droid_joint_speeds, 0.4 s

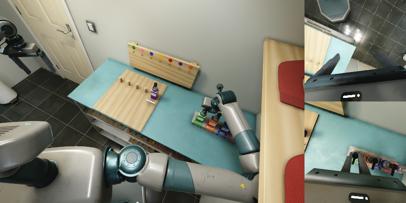R joints 83 111 -76 115 -95 76 28, 372 -696 174, 34 -14 -93, -39 -92 0, 23. L joints 118 41 -103 86 -70 97 -136, 639 289 307, 0 0 -100, 0 100 0, 128. Torso joints 702. Base. Camera -26 -279 894, 56 -9 -82, -11 -99 4

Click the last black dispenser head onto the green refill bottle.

[-0.14, -0.40, 0.22, -0.51, 0.23, 0.71, -0.13, 1.00, 0.00, 0.00, 0.00, 0.00, 0.00, 0.00, 0.00, 0.00, 0.000, 0.000, 0.000, 0.000]
